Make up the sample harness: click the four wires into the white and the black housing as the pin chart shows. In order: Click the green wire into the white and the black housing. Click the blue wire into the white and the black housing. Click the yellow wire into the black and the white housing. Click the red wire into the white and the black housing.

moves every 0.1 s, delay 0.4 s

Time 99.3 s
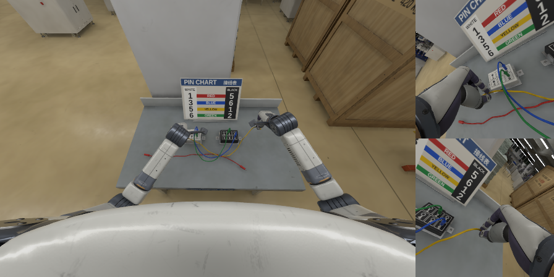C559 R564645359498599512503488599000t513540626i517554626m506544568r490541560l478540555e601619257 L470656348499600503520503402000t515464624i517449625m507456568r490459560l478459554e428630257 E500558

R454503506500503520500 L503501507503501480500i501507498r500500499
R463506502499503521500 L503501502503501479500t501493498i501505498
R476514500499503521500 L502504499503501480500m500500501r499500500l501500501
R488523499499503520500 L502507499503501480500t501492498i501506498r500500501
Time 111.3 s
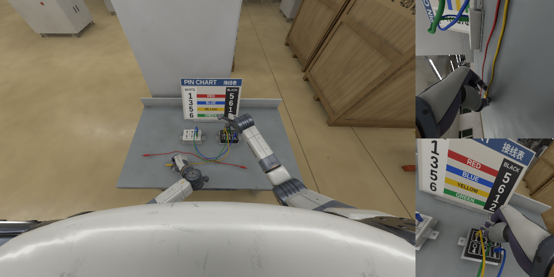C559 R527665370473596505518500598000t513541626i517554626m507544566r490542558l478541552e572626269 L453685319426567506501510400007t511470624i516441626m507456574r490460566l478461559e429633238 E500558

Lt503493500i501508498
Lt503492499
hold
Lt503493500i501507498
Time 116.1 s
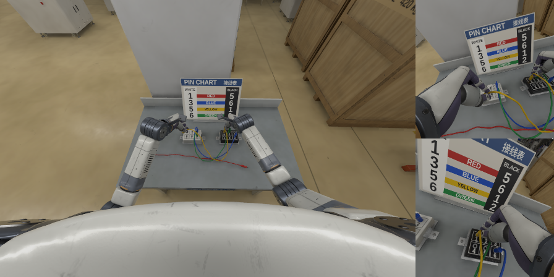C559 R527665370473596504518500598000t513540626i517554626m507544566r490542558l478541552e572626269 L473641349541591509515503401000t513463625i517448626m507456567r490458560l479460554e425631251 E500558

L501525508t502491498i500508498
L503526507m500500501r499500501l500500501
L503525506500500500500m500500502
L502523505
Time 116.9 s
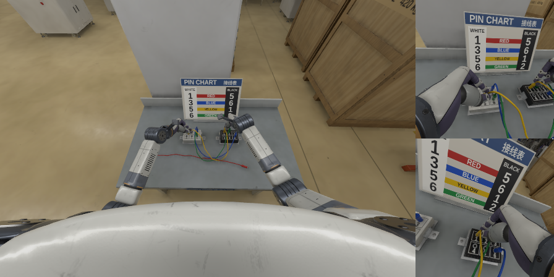C559 R527665370473596504518500598000t513540626i517554626m507544566r490542558l478541552e572626269 L475659360564576511517500401000t513463625i516447626m507456567r490459559l478460554e427631251 E500558

hold
L500500501500500499500
L501501502499500495500
L501501503498500491500
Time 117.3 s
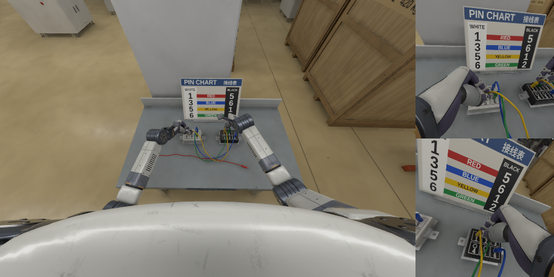C559 R527665370473596504518500598000t513540626i517554626m507544566r490542558l478541552e572626269 L475662361564576511517500401000t513463625i516447626m507456568r490459560l479460555e427631251 E500558

L502502503498500488500
L502502503498500487500
L502502503497500487500
L501502504497500488500
L501502503498500492500
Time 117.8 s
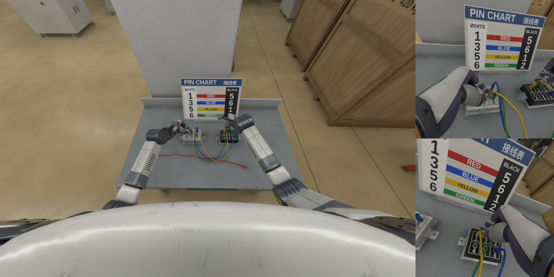C559 R527665370473596504518500598000t513540626i517554626m507544566r490542558l478541552e572626269 L475662361567573510517498401000t513463625i516447626m507456568r490459560l479460555e427631252 E500558

L500501501
hold
hold
hold
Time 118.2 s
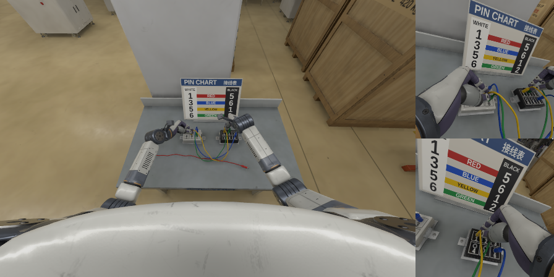C559 R527665370473596504518500598000t513540626i517554626m507544566r490542558l478541552e572626269 L477663362580560508516492402000t513463625i516447626m507456568r490459560l479460555e426630254 E500558

L503502499
L505504497
L504505498
L501504499
L498503501
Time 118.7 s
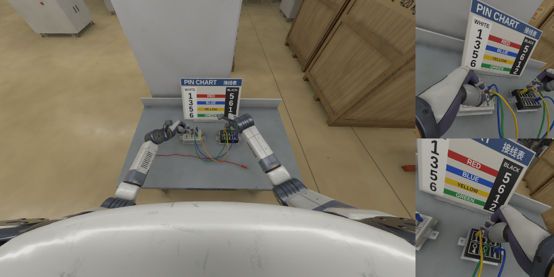C559 R527665370473596504518500598000t513540626i517554626m507544566r490542558l478541552e572626269 L477663363582557508516491402000t513463625i516447626m507456568r490459560l479460555e425630254 E500558

L498503501
L498503501
L498503500
L496501499500500505500
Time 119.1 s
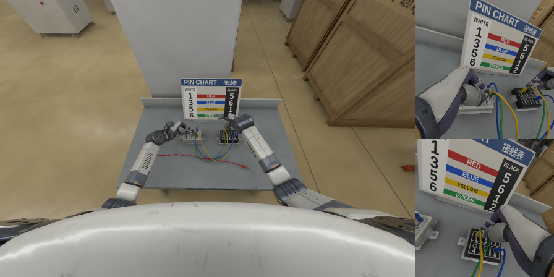C559 R527665370473596504518500598000t513540626i517554626m507544566r490542558l478541552e572626269 L478664362581557508516491402000t513463625i516447626m507456568r490459560l479460555e426630253 E500558

L493500498500500511500
L497498499500501517500
L503499501499501521500
L505499506499501522500
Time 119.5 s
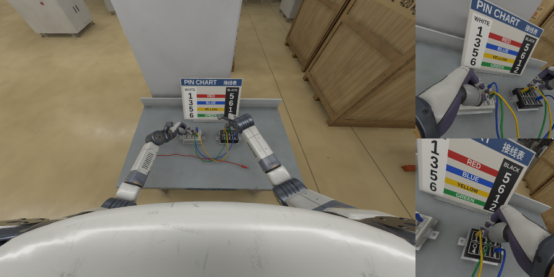C559 R527665370473596504518500598000t513540626i517554626m507544566r490542558l478541552e572626269 L477665362582557508516491402000t513463625i516447626m507456568r490459560l479460555e426630254 E500558

L502499509499500523500e505497516
L499500506499500523500e497495516
L498502500499500522500
L500504497499501517500
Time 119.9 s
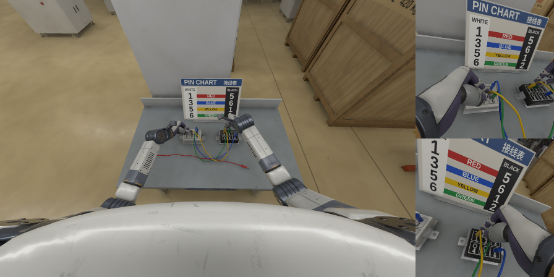C559 R527665370473596505518500598000t513540626i517554626m507544566r490542558l478541552e572626269 L475665362570571507516493402000t513463625i516447626m507456568r490459560l479460555e426630254 E500558

L502505498500501511500t503491497i502509497
L503505499500501506500t503490497i502510497m500500499r500500499l500500499
hold
Lm500500498r500499498
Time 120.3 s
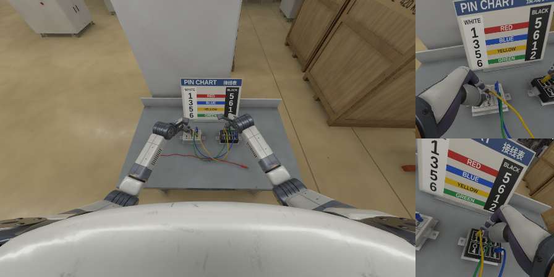C559 R527665370473596504518500598000t513540626i517554626m507544566r490542558l478541552e572626269 L475665363546589506518497402000t513463625i516447626m507456568r490459560l479460555e427629259 E500558

L501505500499500500500l500500499
hold
L501506500t502490497i501509497
L500508499t502491497i500508497m500500501r500500501
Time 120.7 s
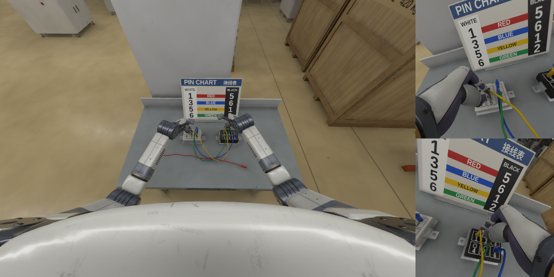C559 R527665370473596505518500598000t513540626i517554626m507544566r490542558l478541552e572626269 L475665363537593506517500401000t513463625i517448626m507456567r490459560l478460554e428629260 E500558

L499510498t502492498r500501501l501500501
L498512498i500507498m500500502r500501502
L498513498i501506498l501500502
L499513499m500500502
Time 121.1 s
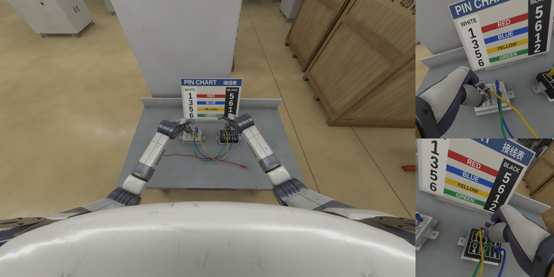C559 R527665370473596505518500598000t513540626i517554626m507544566r490542558l478541552e572626269 L475665363536593506517499402000t513463625i517448626m507456566r490458558l478460553e428629260 E500558

L500513499i501506498r500500501
L500515499m500500502
L499516499r500500501
Ll500501501
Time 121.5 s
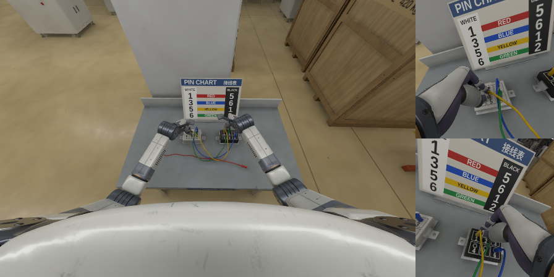C559 R527665370473596505518500598000t513541626i517554626m507544566r490542558l478541552e572626269 L474667363537593506517500402000t513464625i517448626m507456567r490459560l479460554e428629260 E500558

L500514498
hold
hold
L502510498t499488497i501508498
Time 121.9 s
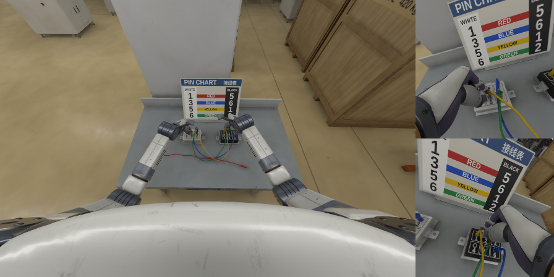C559 R527665370473596505518500598000t513541626i517554626m507544566r490542558l478541552e572626269 L474667364537593507517500402000t514464625i517449625m507456569r490459561l479460555e428629261 E500558

L502508498i501508497m500500498r500500499l500499499
L502505499t500487497m500500497r500500498l501499498
L501502499i502510497r500500497
Rt502508498i501490497l501500501 L501499500m500500498r500499498l500499498
Rm500500501r500500501 L501498500
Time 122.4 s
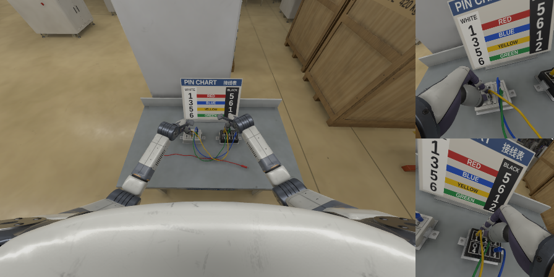C559 R527665370473596505518500598000t513541625i517554626m507544566r490542558l478541552e572626269 L474668364537593506517500402000t516464625i517448626m507456570r490459562l478461556e428629260 E500558

Rr500500502l501500502
Rm500500502 Lt500491497i501509497
Lt500492497m500500501l501501501
Rt503509497i502489496 Lr500501501
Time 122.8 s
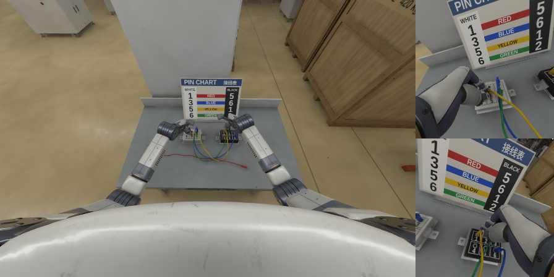C559 R527665370473596505518500598000t513541626i516554626m507544566r490542558l478541553e572626269 L474667363536593505517499402000t516462626i517447626m507456567r490458559l479460554e428629260 E500558

Rt503510497i502488496m500500499r500500499l500500499
Rt503507498i502491497m500500499r500499500l501500500 L501499500t500494498i501506498m500500501r500501501l500500501
Rt502497499i500501499m500500502r500500502l500500502 Lt500503499i500496500m500500504r500500502l500500502
Rt502485500i499513500m500500506r500498504l500499504 L501498500t500512500i499485500m499500506r500502503
Rt502481499i498517499m500500507r500498504l500500503 Lt501516499i499482499m499500506r500502504
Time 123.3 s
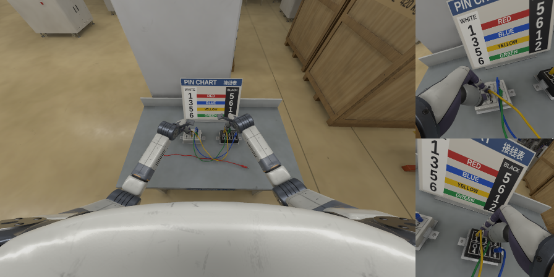C559 R527665370473596504518501598000t513541625i516554626m507544568r490542560l479541554e572626269 L474667363536593505517499401000t515462625i516447626m507456567r490458559l479460554e428629259 E500558

Rt501481499i498517499r500498503l500500502 Ll500500502
Rt501485498i499508499r500500502l500500502 Lr500500502
Rt501490499 L499501500r500500502
Rr500501501 Lr500499501l500500502
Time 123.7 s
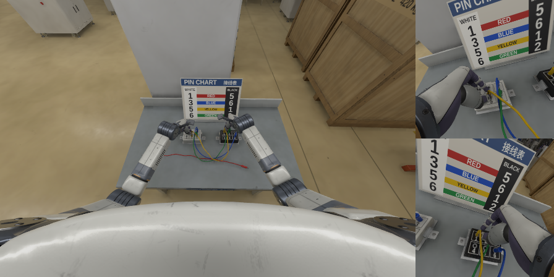C559 R527665370473596504518501598003t514534625i516560626m507544571r490540563l478540557e572626269 L474666363537593505517499401005t515468625i516439626m506456572r490460562l478460556e428629259 E500558

R503498499l500499501 L497499499r500499501
R508495498t500499500 L494495499
R513492496t499501500l501499500 L490493498l501501501
R514491495t499503500 L488491497
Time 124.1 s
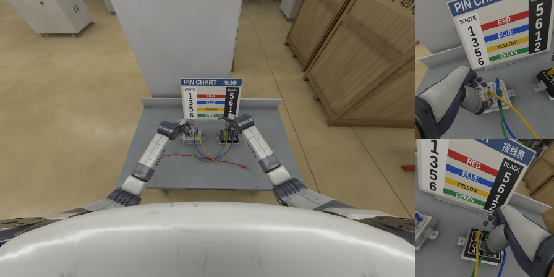C559 R527665370473596504518501598026t516517623i515572625m507544574r490540565l478540559e572626269 L474667363537593505517499401021t515478624i516428625m506456574r490461565l478460558e428629260 E500558

R519489490500500499500t499505501 L479490494500500501500
R527486483500500497500t500505501 L467486489500501504500
R531485475499501494500 L459486484501503508500
R526489470499502490500t500502500 L459489481502504514500
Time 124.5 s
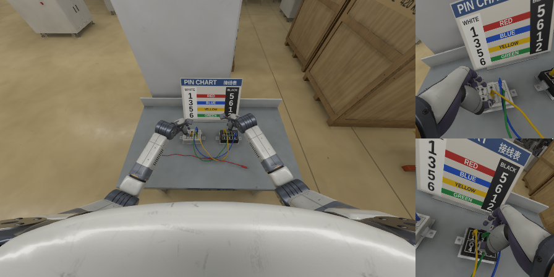C559 R530663369473596504518500598027t515516623i515572625m507544574r490540566l479539560e574626268 L472665362537593505517499401022t515479624i516428625m506456574r490460566l479461559e427629259 E500558

R519494467498502487500 L461494481502505518500
R513499466498502485500 L462500480502506520500
R510503465498502485500 L463504480502506520500
R507507464498502484500e506502481 L463508478502506520500e471489480
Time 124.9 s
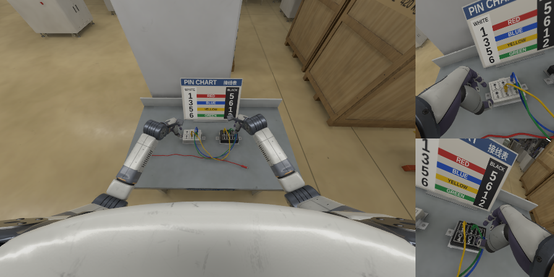C559 R540658362478597504519500598021t516522624i515572625m507544574r490540566l479539559e581626263 L460660358530595505515501401022t515479624i516428625m506456574r490460566l479461560e418628255 E500558

R504510462498502484500e504503481 L465510477502506520500
R501512463498502485500e501503482 L467513477503506520500
R498515463498502485500 L469515478503506520500
R497516465498502485500 L470517479502506520500
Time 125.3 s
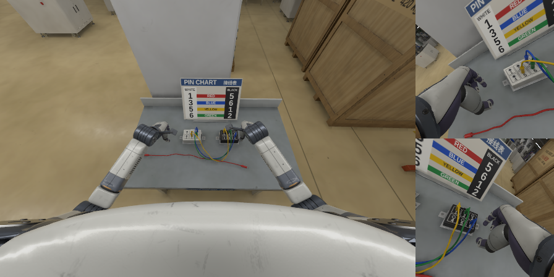C559 R546658349497600503521498598021t515522624i515572625m507544574r490540566l479539559e585627255 L444660350505600507507507400022t515479624i516428625m506456574r490460566l479461560e408625249 E500558

R495517467498502485500 L473519480502506520500
R495519470498502485500 L475521481502506520500
R494520473497502485500 L479521483503506520500
R495520477498502485500 L483521486503505520500
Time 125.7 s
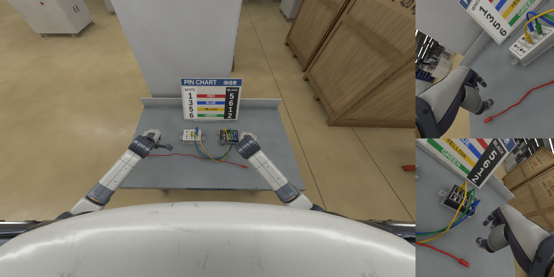C559 R547662336515599501523496597021t515522624i515572625m507544574r490540566l479539559e586628247 L432664343483598511498510401022t515479624i516428625m506456574r490460566l479461560e399621241 E500558

R495520482498502485500 L488521489503505519500
R495521487498502486500 L492522491502505518500
R496516493499502490500 L495517495501504514500
R498509497499501495500 L498510497501502508500
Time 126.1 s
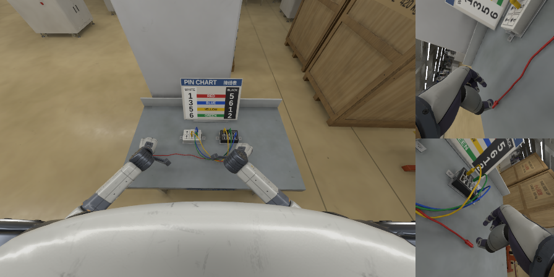C559 R546669323536593498525493597021t515522624i515572625m507544574r490540566l479539559e583630242 L421672335457589516486511402022t515479624i516428625m506456574r490460566l479461560e395619234 E500558

hold
hold
R500500500500500500500
R500501500500500499500t500504500i500496500 L500500501500499500500t500496500i500504500
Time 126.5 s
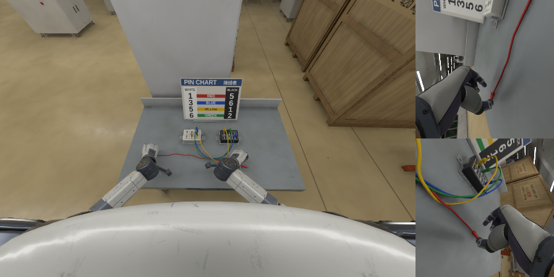C559 R545676319550586495526490596021t515522624i515572625m507544574r490540566l479539559e577632241 L417679332440577521478510403022t515479624i516428625m506456574r490460566l479461560e398620230 E500558

R499505501498502493500e493501509 L500503502500495503500
R499510501496504487500i500496500 L500505504500491506500
R498513502495505484500t500504500i500496500 L500508505500488508500t499497500i499504500
R498514502495504484500i500496500 L500509506500488508500t499497500i499504500
R498514502496504485500t499504500i500496500 L500510505501489507500i500504500
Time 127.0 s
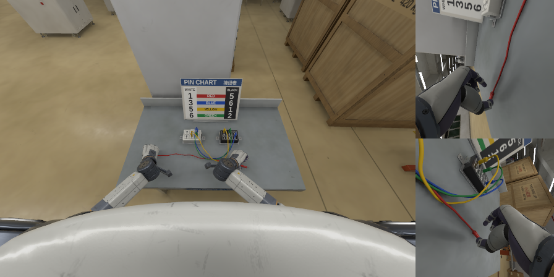C559 R545676319551586495526490596020t515522624i515571625m507544574r490540566l479539559e576632241 L417679332439576522478510403021t515478624i516429625m506456574r490460566l479461560e399621230 E500558

R499514501497503488500t499504500i500496500 L500510503501492505500t500497500i500505500
R499510501t500504500i501496500 L500508501501495503500t500497500i500505500
R500506500499500498500t500504500i500496500 L500505500t500497500i500505500
R500503500t500504500i500496500 L501503500t500497500i500505500
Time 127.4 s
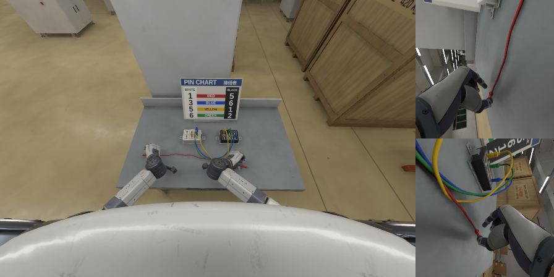C559 R545680319565575487529491595013t515527624i515566625m507544574r490540566l479539559e568633247 L416681333430570513490509401014t515474624i515433625m506456574r490460566l479461560e408626233 E500558

R500504500t500504500i500496500 L500503500t501497500i500505500e498499503
R500504500t500504500i500495500 L500504500t502496500i501505500
R500504501t501504500i500495500 L499504501t503501500i501506500
Rt503504500i501495500 Li501506500
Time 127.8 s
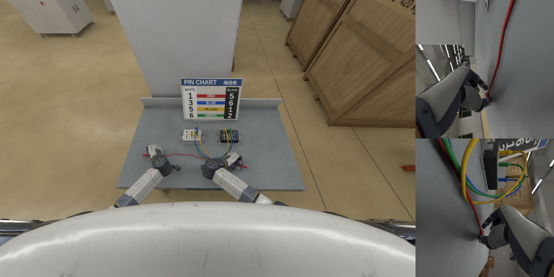C559 R545684319573567483531490595006t515532624i516562625m507544574r490540566l479539559e563633250 L416684334426567508498509400008t514471624i515439626m506456574r490460566l479461560e413628236 E500558

Rt503505500i501494500 Li501506499
Rt503505500 Li501507498
Rt503502500i501496499 Lt503499500i501505498
Rt503507498i502491497m500500499r500500499l500500499 Lt503494499i501508497m500500498r500500498l500500498
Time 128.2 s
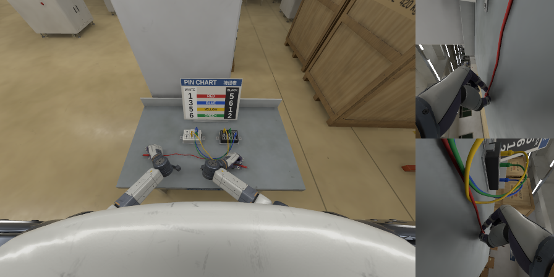C559 R545685319573567484530490595000t512536624i516557626m507544574r490540566l479539559e563633251 L416685334426567508498510401004t512469624i516444626m506456574r490460566l479461560e413628237 E500558

Rt503509498i502489497m500500497r500500497l500500497 Lt503493499m501500497r500500497
Li501507498l500500497
Rm500500497r500500497 Lm500500497r500500497
Rm500500497r500500497l501501498 Lm500500497r500500497l501500498
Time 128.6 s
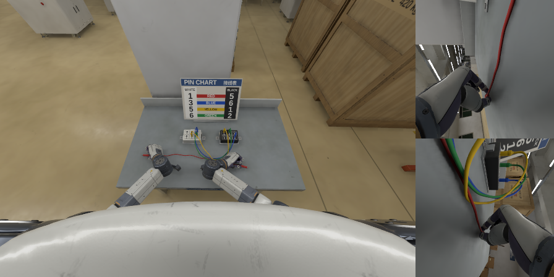C559 R545685319573567484530490595000t512538625i516554626m507544574r490540566l479539559e563633251 L416685335426566509498510401003t512470624i516448626m506456574r490460566l479461560e413628237 E500558

Li501507498m500500497l501499498
Rt503509497m500500497r500501497l500501498 Lt502497500m500500497r499499498l500499498
R501503499 Lm500500497r499499498l500499498
R501501499m500500497l500501498 L500502499t502495499i501508497
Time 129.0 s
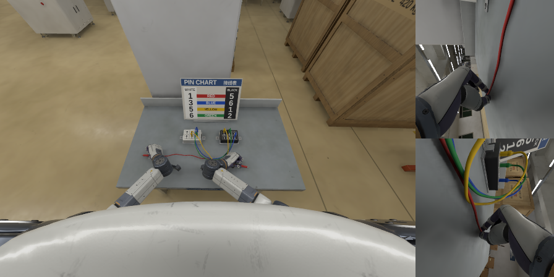C559 R545685320573567484530490595000t513539625i517553626m507544571r490540563l479539557e563633251 L416685335426566509498510401000t513466623i517449625m507456571r491460563l479461557e413628237 E500558

R501498499r499501499 L500500499t502494499r500499498l500499498
R501495500 L500497499
R501492500 L500493498r500499499
R499488500t503507498i501492497 L500488499t502494499
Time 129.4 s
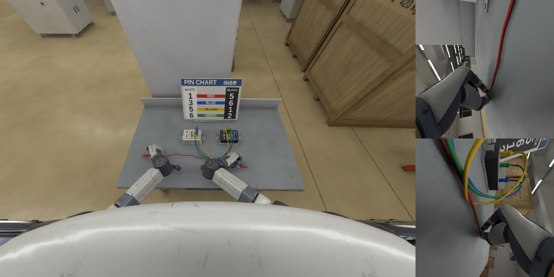C559 R545685319573567484530490595000t513539625i517553626m507544568r490541560l479540554e563633251 L416685335426567508498510401000t513466623i517450625m506456567r490459560l479460554e413628237 E500558

R498487500i501493498m500500501r500500501l500499501 L501487499t502495499i501506498m500500501r500500501l500501501
R499491500 L501491500r500500502
R500496501m500500502 Lm500500502l501501502
L500499501
